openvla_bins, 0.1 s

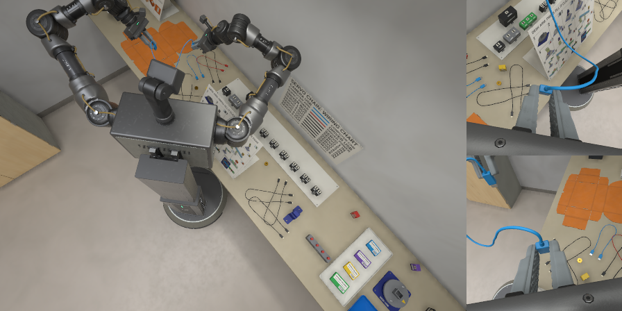R -183 -528 1157, -73 -6 68, 37 -87 33, 15. L -383 -525 1141, 49 48 73, -37 87 -33, 15. Base. Camera 2284, 6 -32 -94

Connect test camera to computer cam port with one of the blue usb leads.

128 128 128 128 128 128 1 128 128 128 128 128 128 0 139 128 116
